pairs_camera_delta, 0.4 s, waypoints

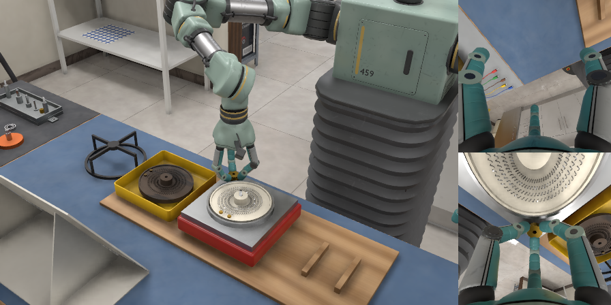R 11 49 1170, 0 83 56, -93 -21 31, 18, tips 0 -17 145, 15 8 145, -14 8 145. L 437 129 773, 0 83 56, -82 -32 48, 142, tips 0 82 147, 71 -41 147, -71 -41 147. Base. Camera 779, 0 -83 -56

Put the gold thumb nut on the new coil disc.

R: position x=-1 y=-23 z=-16 rotation rx=+0.1 ry=-0.8 rz=-0.6 grip=-15 thumb thumb_x=+0 thumb_y=+19 thumb_z=-10 index index_x=-24 index_y=-14 index_z=-16 middle middle_x=+24 middle_y=-14 middle_z=-17 | L: position x=+0 y=+0 z=+0 | base forward=+0 left=+0 turn_left=+0.0
